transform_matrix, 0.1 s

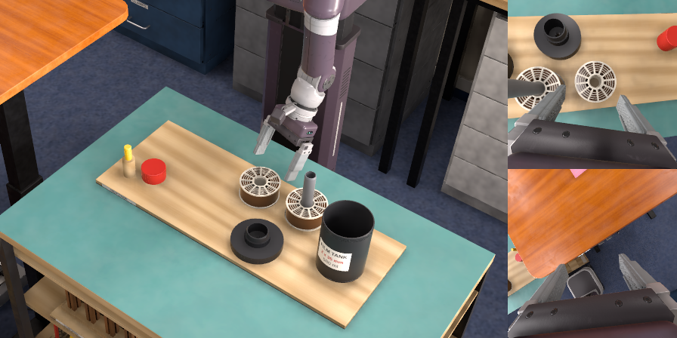R 239 -462 1184, 38 -6 -92, -37 -92 -9, 94. L 378 233 916, 41 -11 -90, -26 -97 0, 94. Base. Camera 1538 908 2212, -60 -38 -70, -57 82 5
right matrix: 0.846 -0.372 0.381 0.239 -0.379 -0.924 -0.060 -0.462 0.375 -0.093 -0.922 1.184; gripper: 0.094
left matrix: 0.873 -0.260 0.414 0.378 -0.235 -0.966 -0.111 0.233 0.428 0.000 -0.904 0.916; gripper: 0.094
base: 0.000 0.000 0.000

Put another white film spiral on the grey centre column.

right matrix: 0.846 -0.372 0.382 0.238 -0.378 -0.924 -0.060 -0.463 0.375 -0.093 -0.922 1.184
left matrix: 0.867 -0.268 0.421 0.372 -0.241 -0.963 -0.118 0.230 0.437 0.001 -0.899 0.903
